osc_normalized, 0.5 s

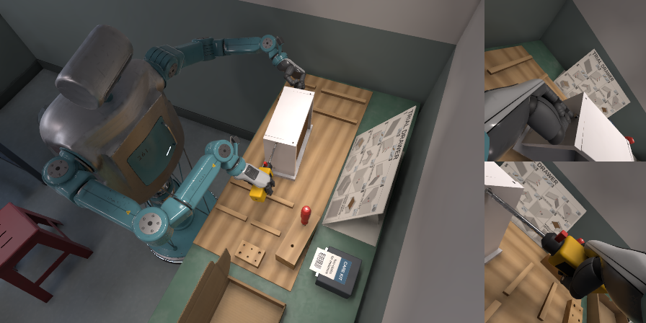R 538 43 182, 11 0 -99, 99 0 11, 0, tips 18 54 99, 24 49 111, 5 41 99. L 485 462 219, 43 -89 -15, -76 -44 48, 0, tips 21 -44 80, 17 -48 125, 6 -44 75. Base. Camera 795 -371 1172, -32 42 -85, 88 46 -11

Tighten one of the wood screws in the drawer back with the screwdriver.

[-0.001, 0.022, -0.006, 0.000, 0.000, 0.000, 1.00, 0.000, 0.000, 0.000, 0.000, 0.000, 0.000, 0.000, 0.000, 0.000, 0.007, -0.026, -0.006, 0.000, 0.000, 0.000, 1.00, 0.000, 0.000, 0.000, 0.000, 0.000, 0.000, 0.000, 0.000, 0.000, 0.000, 0.000, 0.000]
